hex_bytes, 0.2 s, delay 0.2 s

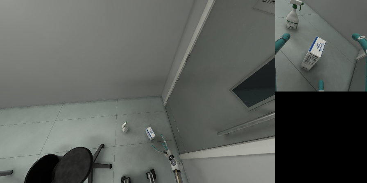R 254 1262 202, -41 49 77, 88 1 47, 175, tips 0 -96 200, 83 48 200, -83 48 200. Base. Head -10 52. Camera 1605, 0 79 61, 100 0 0

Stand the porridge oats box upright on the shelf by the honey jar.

74A805864800800800000800800800800800800800800800800800800800800
